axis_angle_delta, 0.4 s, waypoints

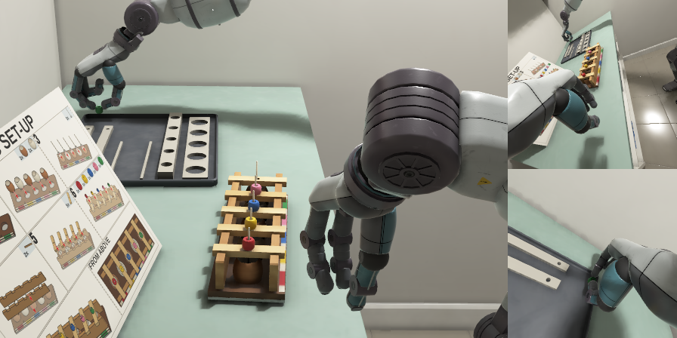R 849 -706 36, 0 0 -100, 97 -26 0, 3, tips 24 40 133, 27 72 136, 9 54 83. L 638 349 142, 0 0 -100, -15 99 0, 20, tips 21 -38 153, 30 -78 155, 6 -78 154. Base. Camera 923 974 559, -25 -89 -38, -96 26 2

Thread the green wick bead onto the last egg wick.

right position: -0.5 1.0 1.0; gripper: 0.0; thumb: 0.0 0.3 -0.1; index: 0.0 -0.2 -0.1; middle: 0.0 0.0 0.1
left position: 0.0 0.0 0.0; rotation: -0.31 0.10 0.94 0.3; gripper: 2.0; thumb: 0.0 0.0 0.0; index: 0.0 0.0 0.0; middle: 0.0 0.0 0.1
base: 0.0 0.0 0.0
